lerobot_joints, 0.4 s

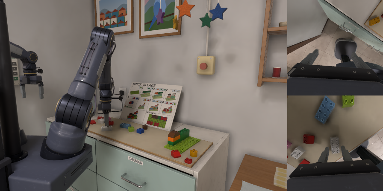R joints -18 35 -12 107 -19 44 84, 441 -160 59, -1 0 -100, -89 -46 0, 40. L joints -18 2 -15 111 -21 69 11, 358 260 212, 0 0 -100, 0 -100 0, 110. Torso joints 537. Base. Camera -544 -595 400, 96 21 -17, 21 -98 0
{"right_j1.pos": -18.2, "right_j2.pos": 34.6, "right_j3.pos": -12.4, "right_j4.pos": 107.1, "right_j5.pos": -18.7, "right_j6.pos": 43.5, "right_j7.pos": 84.2, "right_grip.pos": 37, "left_j1.pos": -17.6, "left_j2.pos": 1.7, "left_j3.pos": -14.7, "left_j4.pos": 111.4, "left_j5.pos": -21.0, "left_j6.pos": 69.4, "left_j7.pos": 10.8, "left_grip.pos": 100, "t1.pos": 536.6, "forward.pos": 0.0, "left.pos": 0.0, "turn_left.pos": 0.0}

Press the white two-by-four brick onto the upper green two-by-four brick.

{"right_j1.pos": -17.7, "right_j2.pos": 35.7, "right_j3.pos": -12.5, "right_j4.pos": 107.3, "right_j5.pos": -18.8, "right_j6.pos": 42.0, "right_j7.pos": 84.1, "right_grip.pos": 37, "left_j1.pos": -17.6, "left_j2.pos": 1.7, "left_j3.pos": -14.7, "left_j4.pos": 111.3, "left_j5.pos": -21.0, "left_j6.pos": 69.4, "left_j7.pos": 10.8, "left_grip.pos": 100, "t1.pos": 536.5, "forward.pos": 0.0, "left.pos": 0.0, "turn_left.pos": 0.0}
